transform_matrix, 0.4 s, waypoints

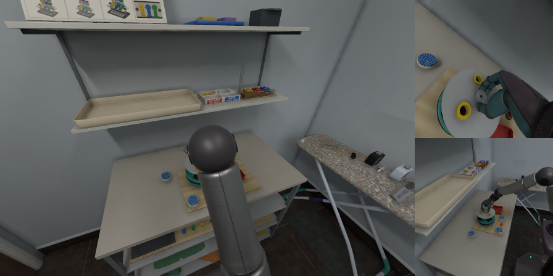R 633 -60 143, 0 0 -100, 100 -2 0, 24, tips 14 27 124, 25 67 126, 6 65 126, -10 43 56, -22 42 51. Base. Camera 26 123 741, 77 -29 -57, -35 -94 0
matrix: 0.023 1.000 0.002 0.633 1.000 -0.023 0.002 -0.060 0.002 0.002 -1.000 0.143; gripper: 0.024; thumb: 0.014 0.027 0.124; index: 0.025 0.067 0.126; middle: 0.006 0.065 0.126; ring: -0.010 0.043 0.056; little: -0.022 0.042 0.051
base: 0.000 0.000 0.000

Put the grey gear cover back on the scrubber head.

matrix: -0.013 0.999 0.047 0.631 0.999 0.015 -0.035 -0.060 -0.035 0.046 -0.998 0.136; gripper: 0.009; thumb: 0.017 0.050 0.116; index: 0.022 0.052 0.121; middle: 0.006 0.054 0.121; little: -0.021 0.042 0.051
